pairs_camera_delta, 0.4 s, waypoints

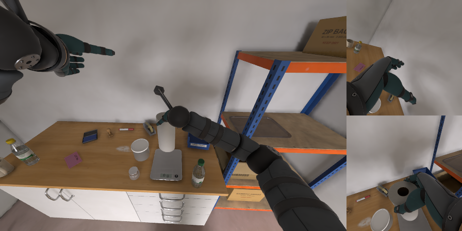R -37 16 544, -55 36 75, 60 -44 66, 79, tips 16 2 126, 21 99 126, 3 94 126, -12 95 122, -28 96 106. L -222 -170 319, 32 -33 89, 95 10 -30, 96, tips 15 12 123, 21 -106 124, 4 -106 125, -13 -107 122, -28 -104 102. Camera 617, 0 -83 -56

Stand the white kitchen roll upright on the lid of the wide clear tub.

R: position x=-112 y=-21 z=+4 rotation rx=+0.7 ry=-8.1 rz=-5.1 grip=-15 thumb thumb_x=+2 thumb_y=+16 thumb_z=+1 index index_x=+0 index_y=-9 index_z=+2 middle middle_x=+0 middle_y=-5 middle_z=+0 ring ring_x=+0 ring_y=+0 ring_z=+0 little little_x=+0 little_y=+0 little_z=-1 | L: position x=-1 y=+0 z=+0 rotation rx=+0.0 ry=+0.0 rz=+0.1
